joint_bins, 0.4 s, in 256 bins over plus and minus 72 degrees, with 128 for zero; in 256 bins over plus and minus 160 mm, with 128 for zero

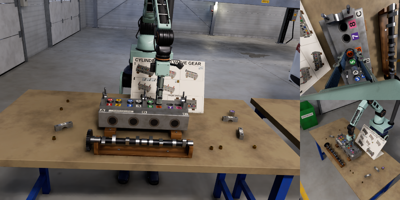R joints 0 41 7 96 -7 43 100, 552 49 956, 0 0 -100, 100 0 0, 29. Torso joints 446. Base. Camera 1583 -66 1387, -92 7 -39, 4 100 7

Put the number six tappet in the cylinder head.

128 130 128 128 128 126 128 0 128 128 128 128
